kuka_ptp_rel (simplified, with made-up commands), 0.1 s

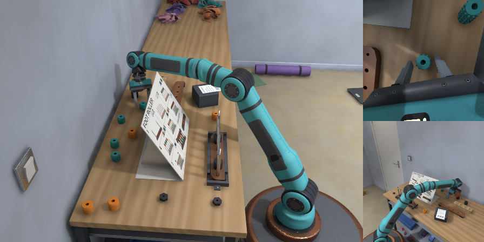R joints 10 33 64 16 101 42, 908 -88 884, -25 32 -91, 79 62 0, 56. Base. Camera 164 1198 1824, 31 -75 -58, -92 -38 0

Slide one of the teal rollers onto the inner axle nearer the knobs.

PTP_REL {A1 0.00, A2 0.04, A3 -0.08, A4 0.03, A5 0.07, A6 0.01}
GRIP(16.0)
